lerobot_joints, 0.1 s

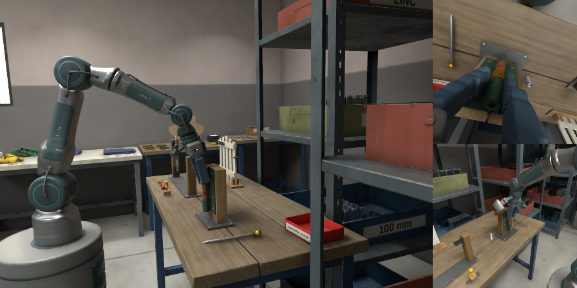R joints 2 9 110 5 46 -16, 547 -7 156, 26 5 -96, -19 98 0, 29. Torso joints 24. Camera 469 -1078 415, 12 99 -12, 99 -13 -3
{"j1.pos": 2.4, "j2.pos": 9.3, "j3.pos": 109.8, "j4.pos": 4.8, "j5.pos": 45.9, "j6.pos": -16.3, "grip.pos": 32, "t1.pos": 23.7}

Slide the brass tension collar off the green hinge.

{"j1.pos": 2.6, "j2.pos": 8.3, "j3.pos": 111.1, "j4.pos": 4.8, "j5.pos": 45.6, "j6.pos": -16.6, "grip.pos": 27, "t1.pos": 23.7}
